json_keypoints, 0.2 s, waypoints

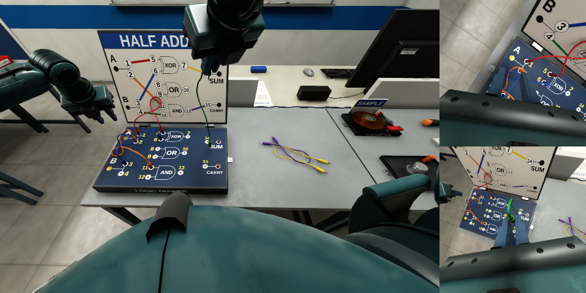R 441 -77 389, 59 14 -79, 24 -97 0, 11. L 599 256 186, 36 5 -93, 14 -99 0, 30. Base. Head -13 50. Camera 104 -18 535, 63 -15 -77, -23 -97 0
{"right": {"points": [369.7, -94.2, 483.9, 437.3, -62.2, 388.8, 444.5, -91.9, 388.9]}, "left": {"points": [556.3, 249.9, 297.8, 602.6, 231.0, 185.9, 595.5, 280.6, 185.8]}, "base": [0.0, 0.0, 0.000], "head": [-0.234, 0.872]}

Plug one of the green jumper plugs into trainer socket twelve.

{"right": {"points": [371.3, -84.4, 453.4, 440.9, -57.6, 358.9, 445.5, -77.0, 358.8]}, "left": {"points": [556.4, 250.0, 297.7, 602.6, 231.0, 185.7, 595.6, 280.7, 185.6]}, "base": [0.5, 0.1, 0.001], "head": [-0.224, 0.872]}
